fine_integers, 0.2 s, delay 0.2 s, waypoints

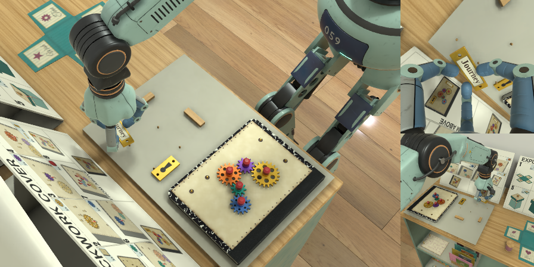R 639 -52 856, 1 -1 -100, -44 90 -1, 29, tips 0 -23 132, 21 12 132, -18 9 132. Camera 839 442 1713, -33 -39 -86, -80 60 3
63902,-5171,85593,-7067,30497,-175,2886,0,-2273,13203,2112,1163,13238,-1825,923,13168

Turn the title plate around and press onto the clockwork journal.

58466,-739,86127,2714,31200,-106,1331,0,-2129,13093,1664,964,13039,-1517,915,13002
